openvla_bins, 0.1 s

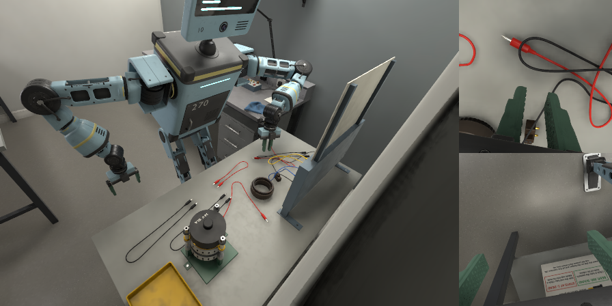R -505 163 1033, -8 73 67, 72 -43 55, 110. L 202 -23 1145, -5 85 52, 95 -12 27, 22. Base. Camera 1563, 9 -75 -66

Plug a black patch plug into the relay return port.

128 128 128 128 128 128 255 142 122 131 124 114 113 51 128 128 128
